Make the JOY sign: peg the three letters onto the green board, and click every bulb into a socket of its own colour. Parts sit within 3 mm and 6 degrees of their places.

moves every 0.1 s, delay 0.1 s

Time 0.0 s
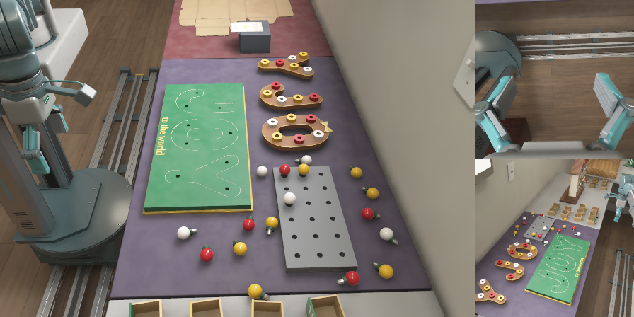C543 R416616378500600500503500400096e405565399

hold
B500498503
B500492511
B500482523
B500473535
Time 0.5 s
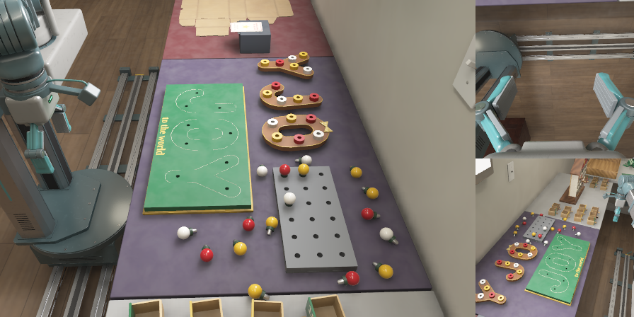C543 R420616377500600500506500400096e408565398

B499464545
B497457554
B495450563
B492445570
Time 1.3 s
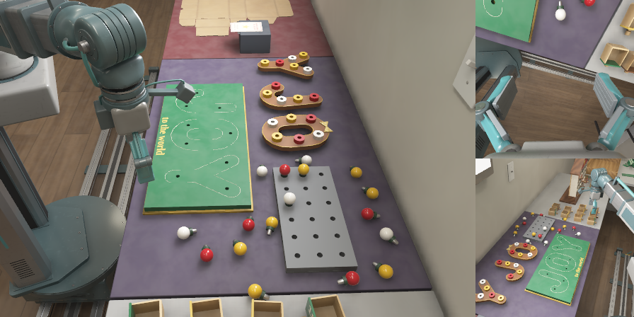C543 R462616372500600500543500410096e443565387

B474441579
B472446576
B472451570
B472458564
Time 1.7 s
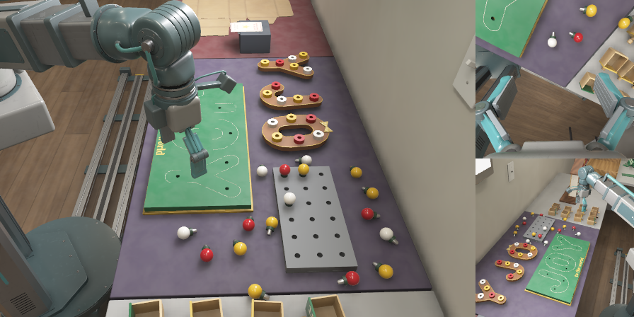C543 R478616375500600500562500422096e456565386

B473465556
B477472547
B482479536
B487486525
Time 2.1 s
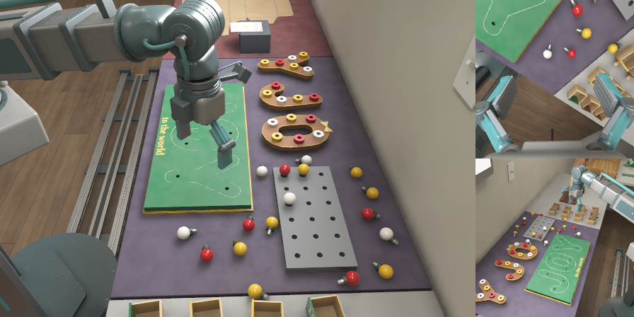C543 R485616379500600500573500431096e462565386

B493493514
hold
hold
hold
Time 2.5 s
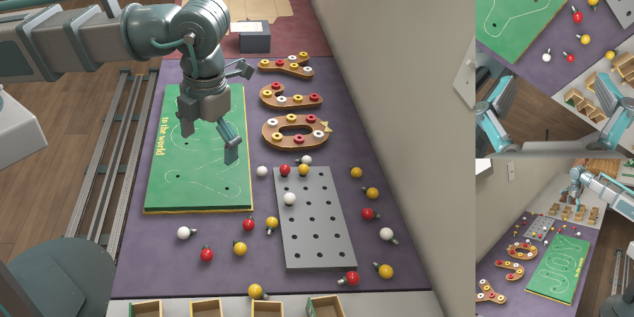C543 R486616380500600500574500433096e462565387

hold
hold
hold
R507503509500502500460
R515507518500505500500
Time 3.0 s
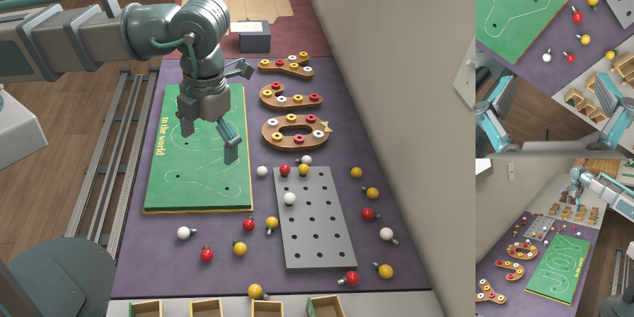C543 R486616381500600500574500433096e463565387

R526511531500509500500
R533514539500513500500
R537517545500515500500
R538518547500515500500
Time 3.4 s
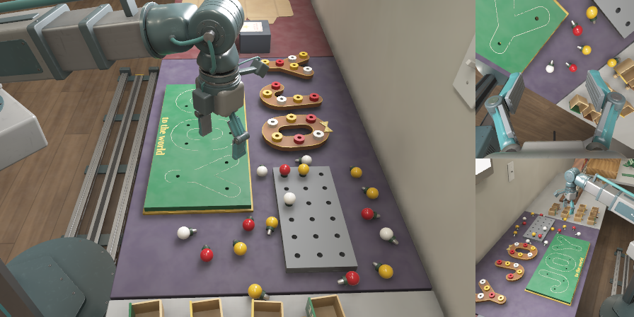C543 R496621393500600500565500424059e472569397

R538518547500515500500
R538518547501515500500
R538518547501516499500
R538519547501516499500
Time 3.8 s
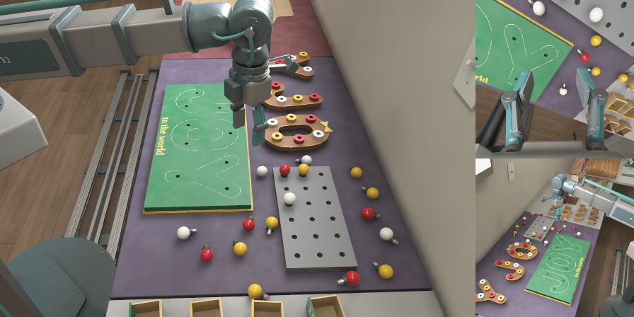C543 R509627409500600500550500413056e485574411

R538519547500516500500
R538519546500515500500
R538520546500515500500
R537521545500515499500
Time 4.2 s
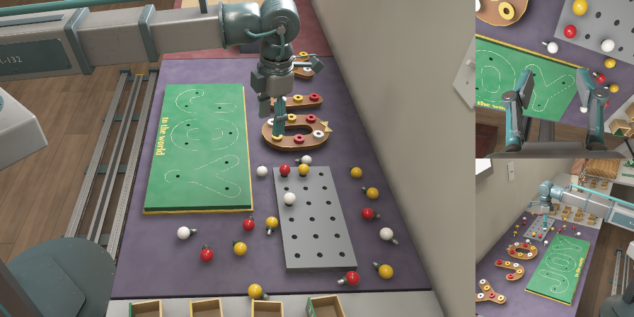C543 R520633423499600500535500406056e497579424

R534521542501514499500
R531521538501513500500
R524519529501510500500
R517517521500507500500
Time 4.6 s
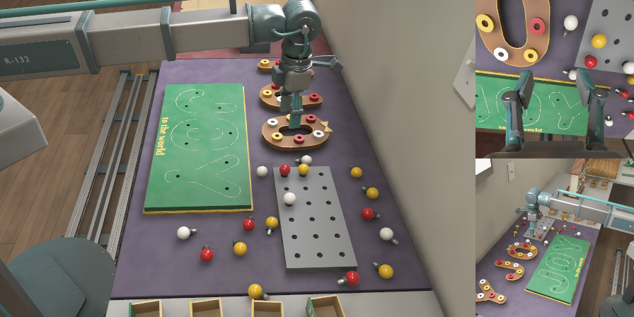C543 R532640437500600500519500402056e508585436

R509511511
hold
hold
hold
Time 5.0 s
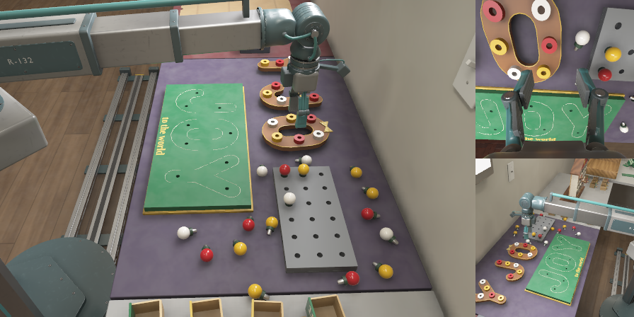C543 R535644441500600500514500401056e511588438

R502510502
R505519503
R507527505500501500500
R507528505
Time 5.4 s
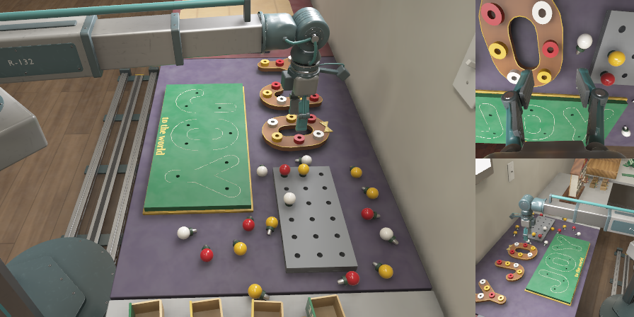C543 R536649442500600500514500401056e512592439

R506528505
R506526504
R505518503
hold
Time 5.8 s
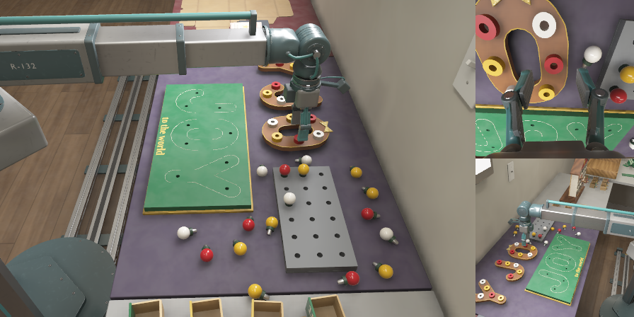C543 R539658444500600500513500401056e514600441

hold
hold
R500509500
R500518500
R500522500
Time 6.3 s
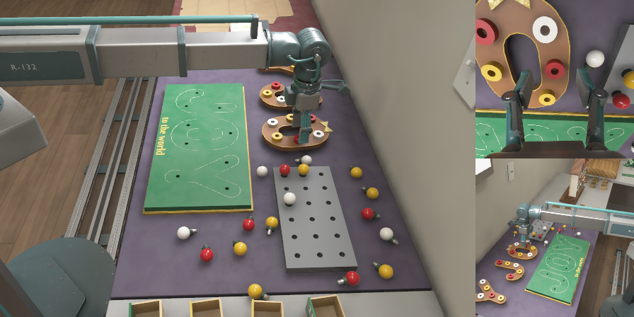C543 R539660444500600500513500401056e514602441

R500519500
R500513500
R500508500
hold
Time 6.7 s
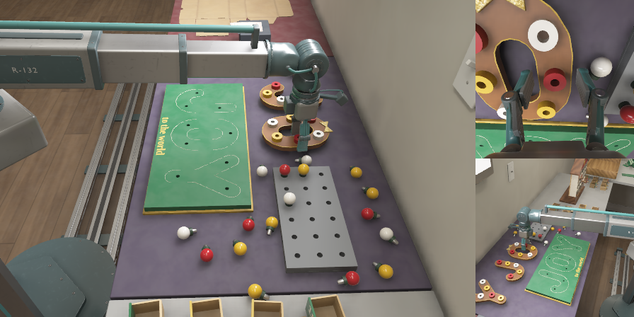C543 R539666444500600500513500401056e514607441

hold
R500501500500500500460
R500500500500500500460
R500500500500500500460
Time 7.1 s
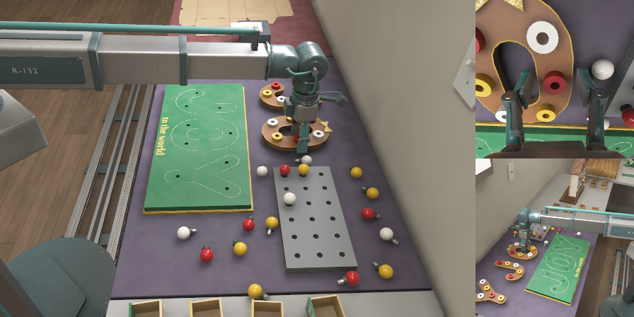C543 R539667444500600500513500401055e514608441

hold
R500500500500500500460
R500500500500500500490
R500500500500500500490
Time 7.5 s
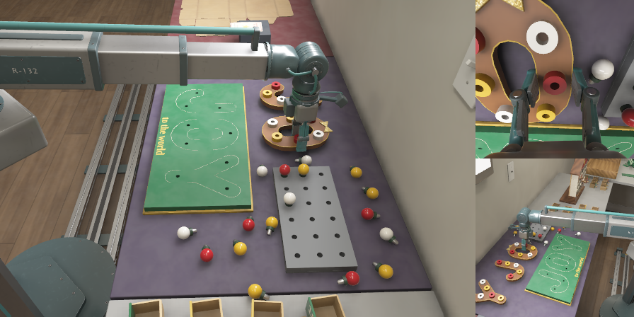C543 R539667444500600500513500401041e514607441

R500500500500500500490
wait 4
R500492500
R498483499
R489475499501501500500
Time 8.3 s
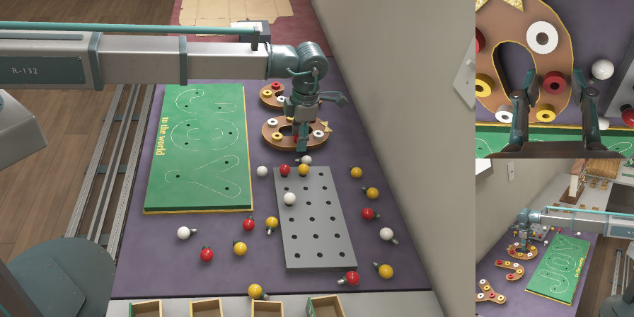C543 R539665444500600500513500401041e514606441

R476473499
R459477499500502500500
R446482499500503500500
R438487498500503500500
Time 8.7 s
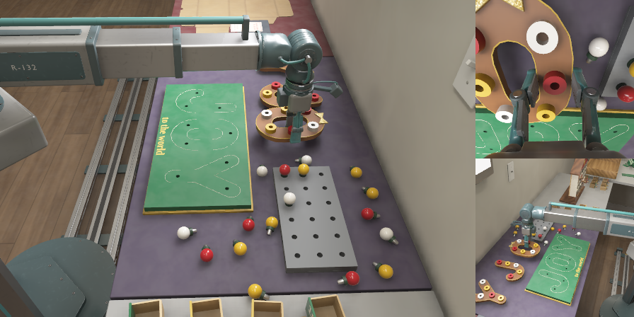C543 R527656443500600500511500401041e502599440

R435492497500503500500
R435496498500503500500
R435498498
R435500498500503501500
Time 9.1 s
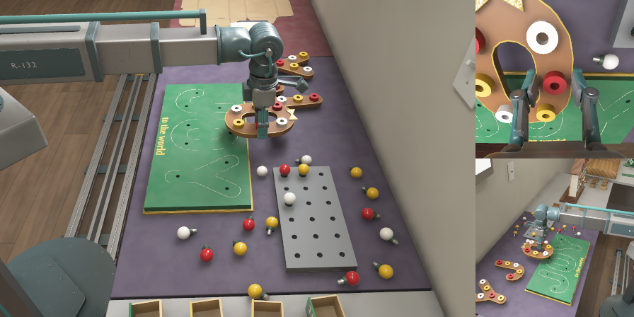C543 R508654442501600500508500400041e480597439

R436502498
R440504498500503501500
R446507498
R458509498500502500500
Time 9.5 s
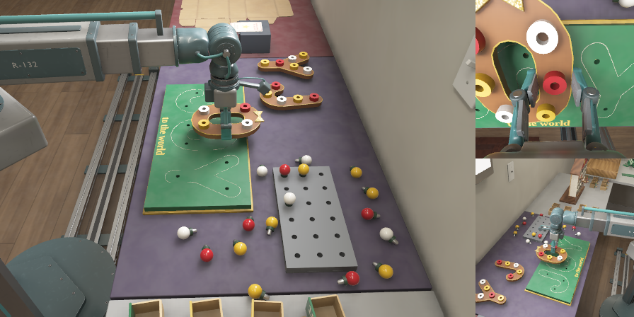C543 R486655442500600499505499400041e459598438

R470511499
R484508500
R493504500
hold
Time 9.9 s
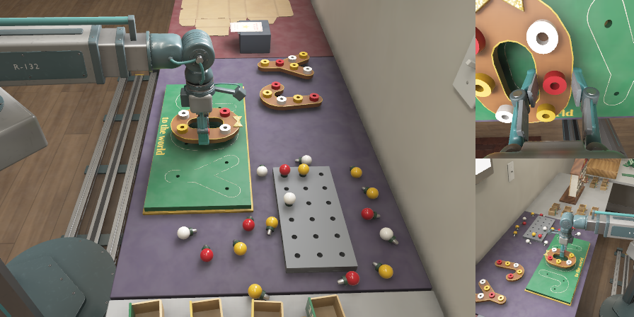C543 R476659441500600499504499400041e452600437

hold
R499501500501500500500
R499502500
R499504500
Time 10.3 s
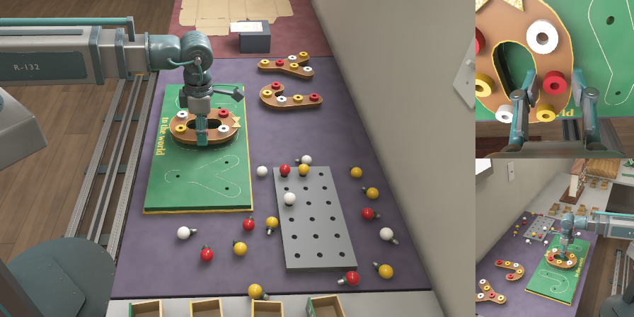C543 R476659441500600500504500400041e451601437

R500505500
R500507500
R500507500
R500507500
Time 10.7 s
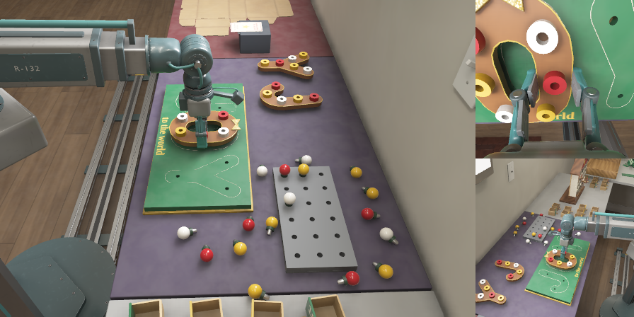C543 R476662441500600500504500400041e451602437

R500507500
R500507500
R500506500
R500504500
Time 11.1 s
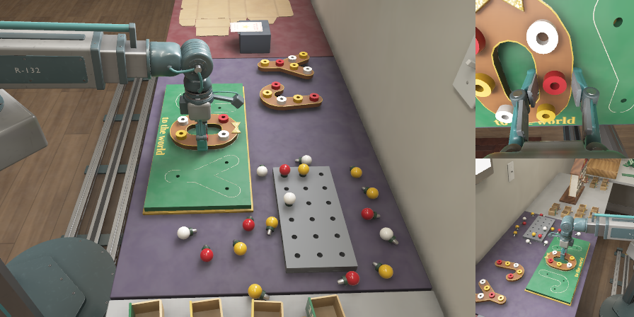C543 R476664441500600500504500400041e451604437

hold
hold
R500502500500500500511
hold
hold
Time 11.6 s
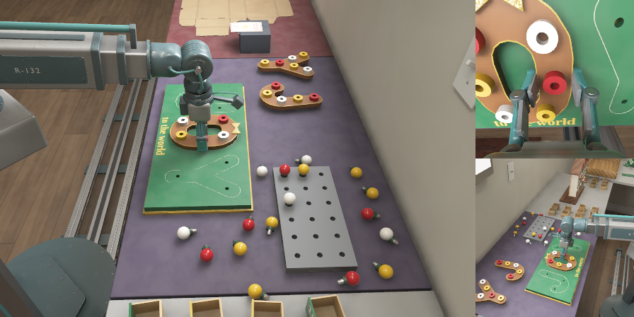C543 R476665441500600500504500400051e452605437

hold
hold
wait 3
R500491500
R502483502
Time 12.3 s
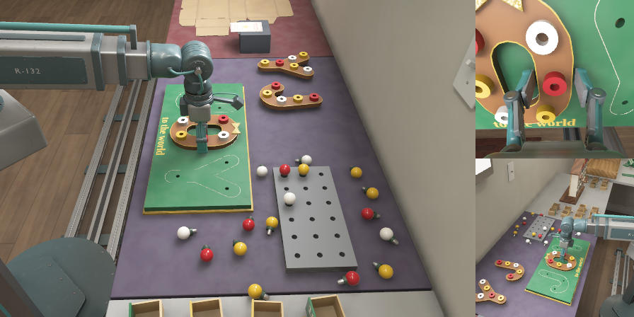C543 R476663441500600500504500400053e451604437

R510476508
R520476516500499500500
R534480526500498500500
R545486534500497500504
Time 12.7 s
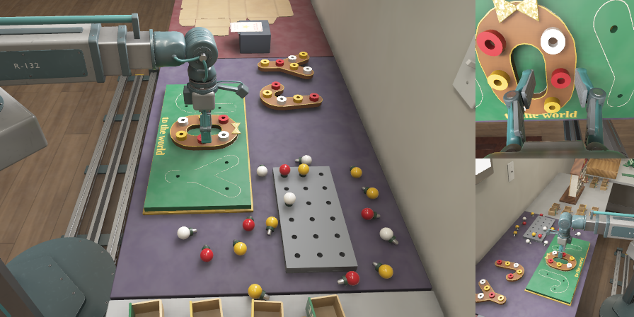C543 R483655447500600500505500400052e457598441

R551491539500497500500
R553494541500497500500
R553497541500497500500
R554498541501497500500
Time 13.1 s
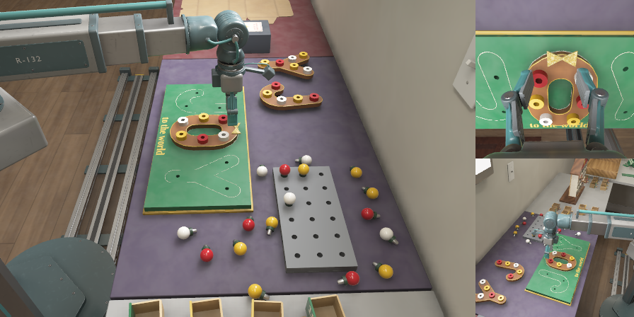C543 R501653461500600499509499400056e475596453

R554500541501497500500
R554501541501497500500
R553503541500497500500
R552505541500497500500
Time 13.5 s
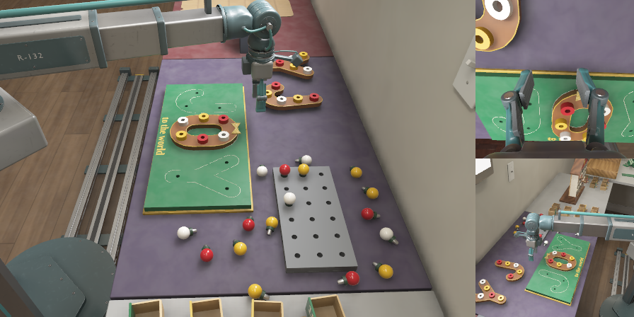C543 R520654475499600500512500401056e494596466

R549507538500497499500
R545509534500497499500
R535511527
R525512520501498500500
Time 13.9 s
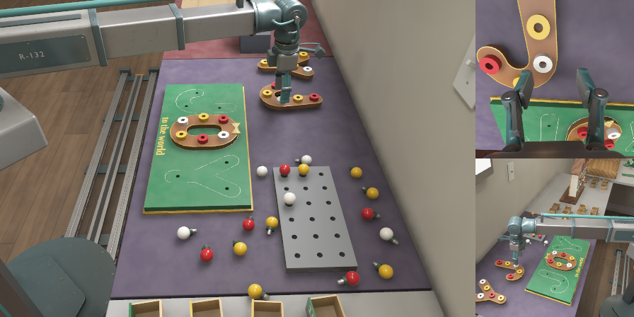C543 R533656486500600499515499401056e510599478

R514509510
R506504504
hold
hold
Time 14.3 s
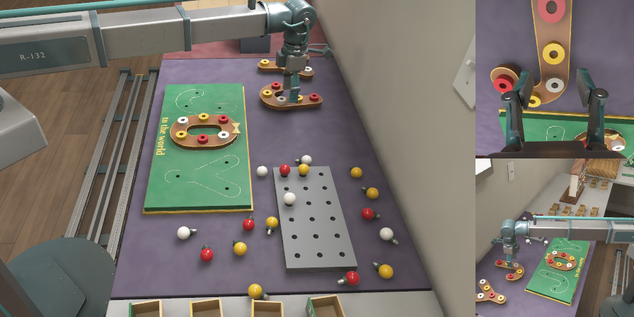C543 R537659489500600500516500401056e514601480

R500508500
R500517500
R500521500
R500519500
R500513500
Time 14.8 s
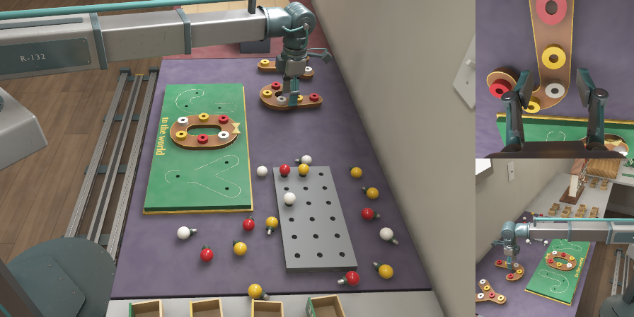C543 R537664489500600500516500401057e514606480

R500508500
hold
hold
R500500500500500500460
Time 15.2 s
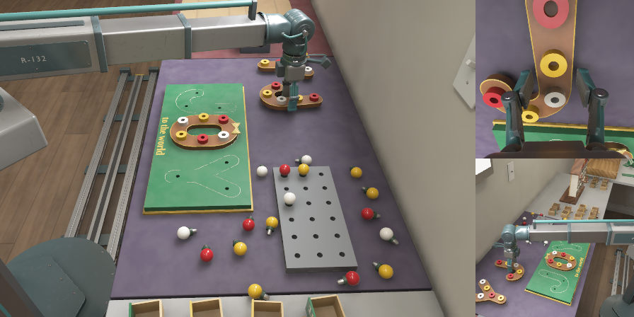C543 R537666489500600500516500401057e514607480

R500500500500500500460
R500500500500500500460
R500500500500500500460
R500500500500500500460
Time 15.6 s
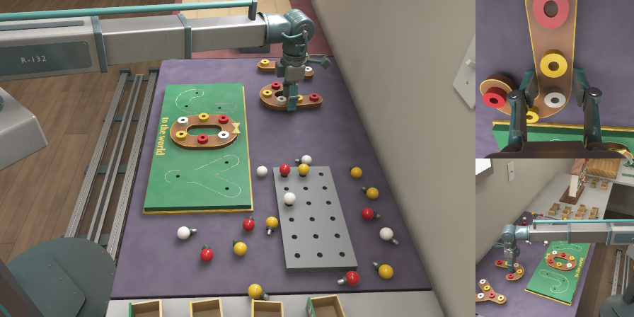C543 R537666489500600500516500401042e514607480

R500500500500500500490
R500500500500500500490
R500500500500500500490
hold
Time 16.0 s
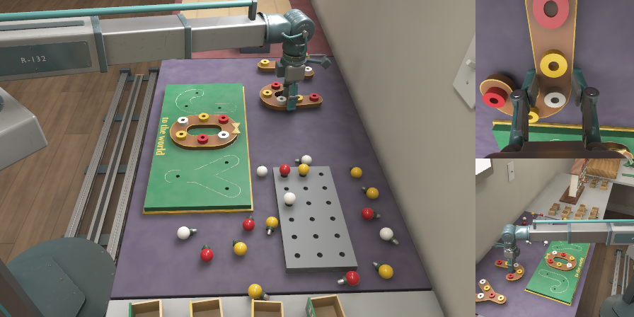C543 R537666489500600500516500401041e514607480

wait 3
R500492500
R498483500
R488475499500501500500
R475473497500502500500
R458478496500503500500
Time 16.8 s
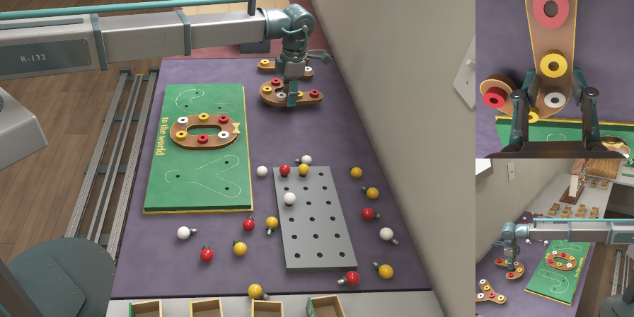C543 R535661489500600500516500401041e510602479

R445482494500503500500
R436488494500503500500
R433492493500503500500
R433496493500504500500
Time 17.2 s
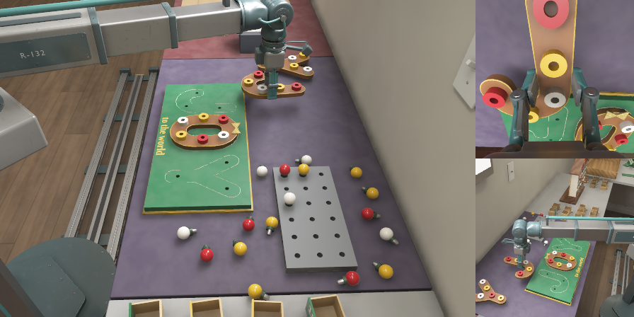C543 R513655486500600500512500401041e490597477

R434498493500504501500
R434500493500504501500
R434502493500504501500
R438505493
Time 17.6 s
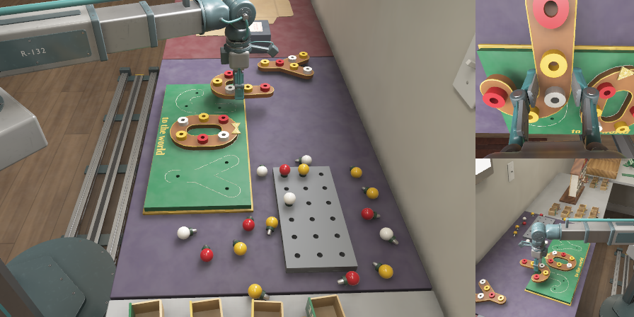C543 R491655484500600500507500400041e468597473

R444507495501503500500
R457509496
R469510497500502501500
R483508498500501501500
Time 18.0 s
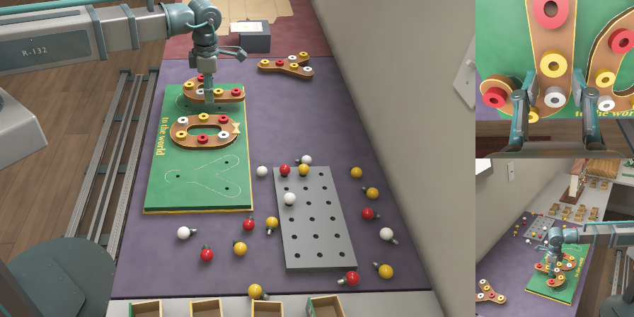C543 R475657482501600501504501400041e452599470

hold
hold
R500500500
hold
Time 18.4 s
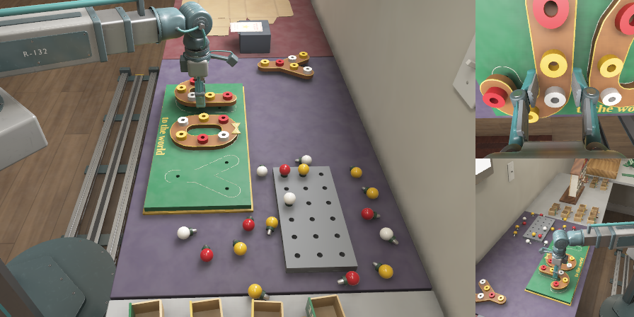C543 R472659482500600500503500400041e450600470

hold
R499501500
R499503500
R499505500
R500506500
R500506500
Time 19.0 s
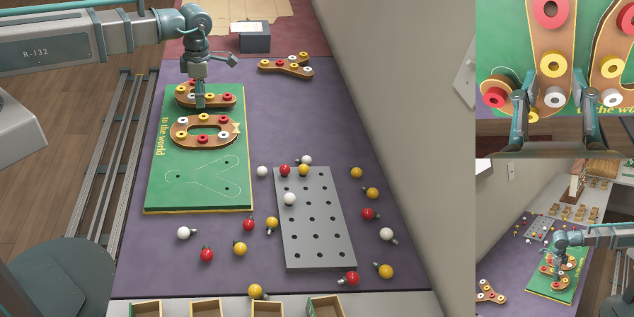C543 R472660482500600500503500400041e450601470

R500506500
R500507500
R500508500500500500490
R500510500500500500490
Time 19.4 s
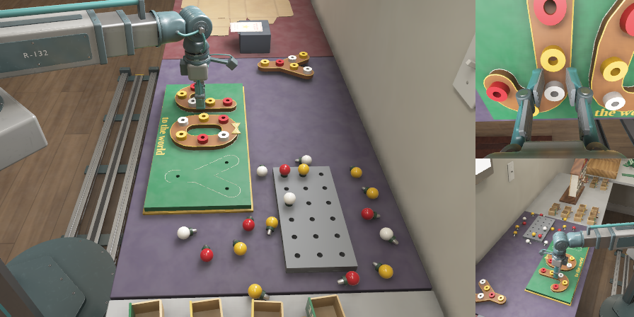C543 R472661482500600501503501400031e450602470

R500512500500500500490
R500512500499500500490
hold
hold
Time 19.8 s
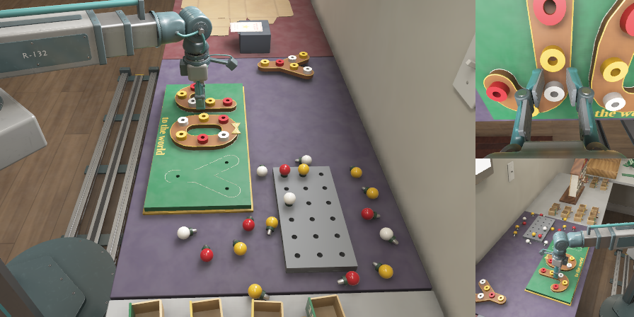C543 R472661482500600501503501400031e450602470

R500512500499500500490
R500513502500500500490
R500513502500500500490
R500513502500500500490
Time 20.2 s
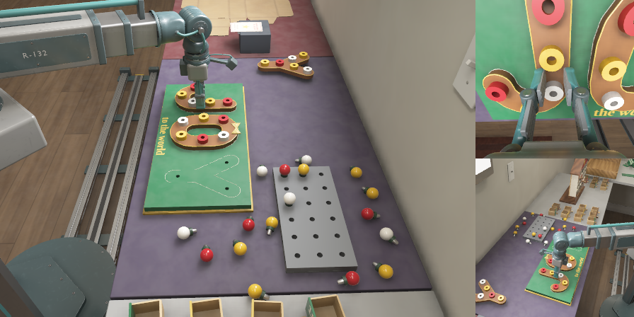C543 R472661481500600500503500400021e450602470

R500513502501500500490
R500513501501499500485
hold
hold
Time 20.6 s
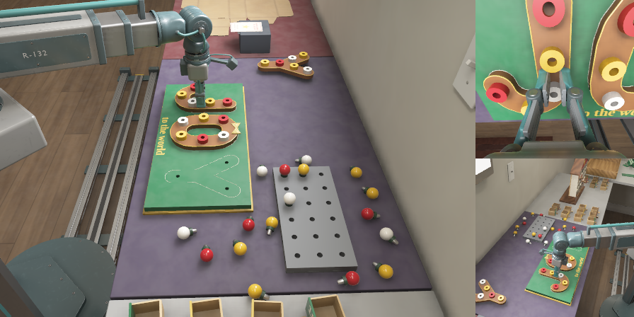C543 R473661482500600500503500400004e451602470

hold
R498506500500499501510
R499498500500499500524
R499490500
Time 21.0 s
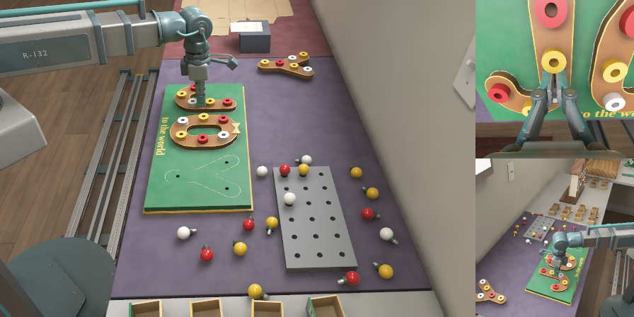C543 R473661482500600500503500400003e450602470

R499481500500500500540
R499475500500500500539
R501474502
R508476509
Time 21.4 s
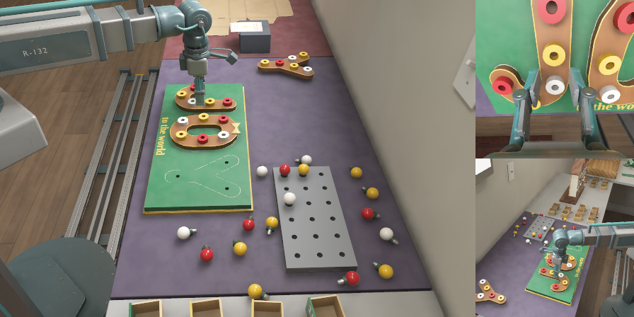C543 R472654482500600500503500400056e450596470

R518479518
R530485530
R538492539
R543497544
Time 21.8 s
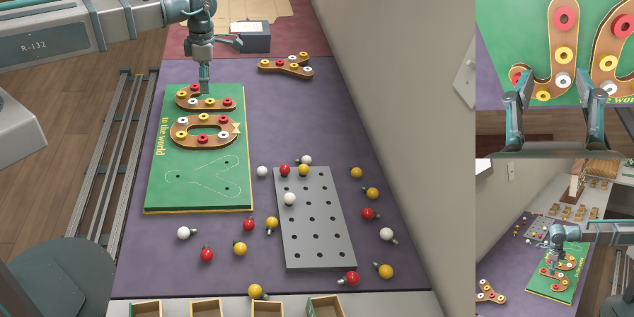C543 R479648488500600500503500400056e458591478

R545500546500501500500
R545502546
R545504546
R544506546
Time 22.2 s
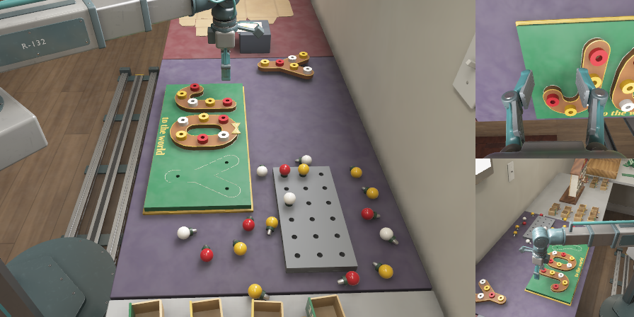C543 R494648504500600500503500400056e474592493

R544507546
R544508546
R544509546
R544510546
